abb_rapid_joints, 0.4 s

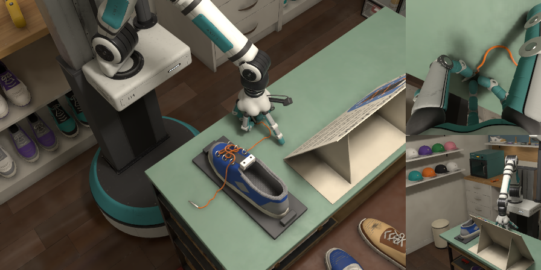R joints -22 19 113 0 47 130, 505 180 2, 0 0 -100, -32 -95 0, 17, tips 0 -16 133, 112 -36 129, 10 13 132, -10 13 133, -113 -36 129. Torso joints 573. Base. Camera 1087 -420 1114, -48 33 -81, 66 75 -8
MoveAbsJ [-21.9,19.5,113.3,0.0,47.2,130.4], vmax, fine, tool0;
g_MoveTo 16.8;
Set_thumb [0.0,-16.4,132.6];
Set_index [112.1,-36.3,129.3];
Set_middle [9.9,13.1,132.4];
Set_ring [-9.9,13.1,132.6];
Set_little [-112.8,-36.4,129.1];
Set_torso [573.4];
Set_base [0.0,0.0,0.0];

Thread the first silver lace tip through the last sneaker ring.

MoveAbsJ [-21.9,19.8,113.2,0.0,46.9,131.0], vmax, fine, tool0;
g_MoveTo 14.8;
Set_thumb [0.0,-14.4,132.6];
Set_index [112.4,-36.4,129.0];
Set_middle [8.9,12.1,132.4];
Set_ring [-8.9,12.1,132.6];
Set_little [-112.9,-36.3,129.0];
Set_base [0.1,-0.1,0.0];
